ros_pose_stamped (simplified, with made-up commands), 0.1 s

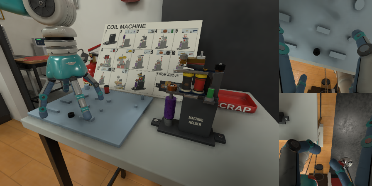R 403 -251 252, 0 0 -100, -69 -73 0, 27, tips 0 -20 111, 94 0 110, 0 20 111, -94 0 110. L 369 300 50, -1 -1 -100, 89 -46 0, 125, tips 0 69 124, 95 0 110, 0 -69 123, -91 0 113. Base. Head 22 24. Camera 162 35 212, 85 34 -41, 37 -93 0
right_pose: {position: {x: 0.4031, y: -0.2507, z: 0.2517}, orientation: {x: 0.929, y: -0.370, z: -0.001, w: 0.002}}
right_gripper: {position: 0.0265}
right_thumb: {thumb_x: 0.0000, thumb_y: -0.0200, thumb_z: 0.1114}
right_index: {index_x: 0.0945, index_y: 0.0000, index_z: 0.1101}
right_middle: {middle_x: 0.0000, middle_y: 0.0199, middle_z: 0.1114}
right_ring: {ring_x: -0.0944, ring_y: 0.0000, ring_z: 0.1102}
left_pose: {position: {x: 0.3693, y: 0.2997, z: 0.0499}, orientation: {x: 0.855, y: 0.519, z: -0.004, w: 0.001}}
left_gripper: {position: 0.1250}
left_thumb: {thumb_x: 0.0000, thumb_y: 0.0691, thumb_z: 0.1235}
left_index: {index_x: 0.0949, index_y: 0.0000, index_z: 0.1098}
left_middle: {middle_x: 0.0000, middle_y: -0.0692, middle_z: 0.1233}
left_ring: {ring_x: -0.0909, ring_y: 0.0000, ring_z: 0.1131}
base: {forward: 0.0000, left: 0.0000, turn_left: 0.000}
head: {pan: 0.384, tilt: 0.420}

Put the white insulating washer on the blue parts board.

right_pose: {position: {x: 0.4027, y: -0.2509, z: 0.2519}, orientation: {x: 0.929, y: -0.370, z: -0.001, w: 0.002}}
right_gripper: {position: 0.0266}
right_thumb: {thumb_x: 0.0000, thumb_y: -0.0199, thumb_z: 0.1114}
right_index: {index_x: 0.0971, index_y: 0.0000, index_z: 0.1075}
right_middle: {middle_x: 0.0000, middle_y: 0.0195, middle_z: 0.1112}
right_ring: {ring_x: -0.0964, ring_y: 0.0000, ring_z: 0.1084}
left_pose: {position: {x: 0.3703, y: 0.2966, z: 0.0806}, orientation: {x: 0.879, y: 0.477, z: -0.004, w: 0.000}}
left_gripper: {position: 0.1035}
left_thumb: {thumb_x: 0.0000, thumb_y: 0.0581, thumb_z: 0.1235}
left_index: {index_x: 0.0964, index_y: 0.0000, index_z: 0.1088}
left_middle: {middle_x: 0.0000, middle_y: -0.0572, middle_z: 0.1233}
left_ring: {ring_x: -0.0961, ring_y: 0.0000, ring_z: 0.1083}
base: {forward: 0.0001, left: 0.0000, turn_left: 0.000}
